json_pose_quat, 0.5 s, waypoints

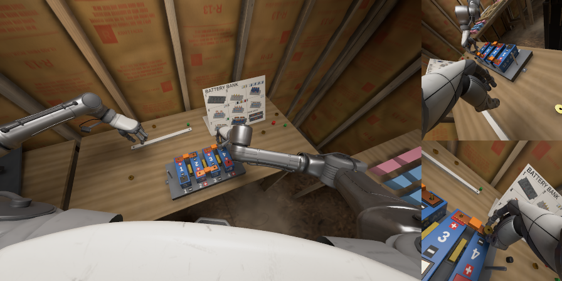R 547 -16 127, 0 0 -100, 89 45 0, 5, tips 17 40 133, 29 72 136, 6 50 127, -11 47 60. L 484 400 194, 0 0 -100, -3 100 0, 28, tips 15 -28 135, 26 -73 135, 6 -72 135, -11 -43 71. Base. Head 5 55. Camera 125 6 761, 57 5 -82, 9 -100 0
{"right": {"position": [0.547, -0.016, 0.127], "rotation": [0.003, -0.524, -0.852, 0.000], "gripper": 0.005, "thumb": [0.017, 0.040, 0.133], "index": [0.029, 0.072, 0.136], "middle": [0.006, 0.050, 0.127], "ring": [-0.011, 0.047, 0.060]}, "left": {"position": [0.484, 0.400, 0.194], "rotation": [0.001, 0.015, -1.000, 0.000], "gripper": 0.028, "thumb": [0.015, -0.028, 0.135], "index": [0.026, -0.073, 0.135], "middle": [0.006, -0.072, 0.135], "ring": [-0.011, -0.043, 0.071]}, "base": [0.000, 0.000, 0.000], "head": [0.093, 0.961]}

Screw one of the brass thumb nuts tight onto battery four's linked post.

{"right": {"position": [0.548, -0.012, 0.126], "rotation": [-0.002, -0.778, -0.629, -0.003], "thumb": [0.017, 0.041, 0.132], "index": [0.028, 0.072, 0.136], "middle": [0.006, 0.051, 0.127]}, "left": {"position": [0.485, 0.402, 0.193], "rotation": [0.001, 0.015, -1.000, 0.001], "gripper": 0.029, "thumb": [0.015, -0.028, 0.134]}, "head": [0.095, 0.961]}
